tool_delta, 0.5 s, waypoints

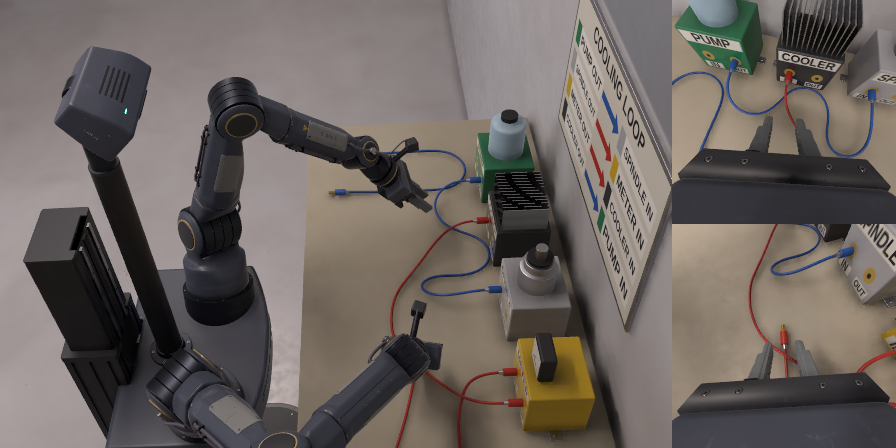R 80 1310 908, 15 77 62, 98 -1 -22, 32. L 122 1250 1269, 64 76 9, 14 0 -99, 32. Base. Camera 1386, -5 72 69, 100 6 0

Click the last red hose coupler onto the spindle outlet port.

R489499567488499516503 L500500500 B500500500
